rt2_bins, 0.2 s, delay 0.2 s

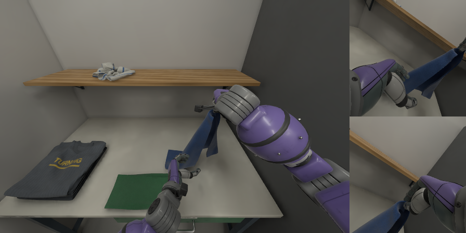R 509 -169 1202, 46 -11 -88, 85 -22 48, 1, tips 15 43 122, 21 59 126, 4 58 125, -13 51 121. L 386 -71 1013, 50 -78 -37, -84 -54 0, 57, tips 15 -11 124, 21 -83 125, 4 -83 125, -13 -83 122. Base. Head 0 34. Camera 93 0 1452, 83 0 -56, 0 -100 0

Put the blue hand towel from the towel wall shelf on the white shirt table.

0 128 128 128 128 128 128 255 128 128 128 128 128 128 128 128 128 128 128 128 128 128 128 128 128 128 106 128 128 128 128 128 128 128 128 128 128 128 128 128 128 128 128 128
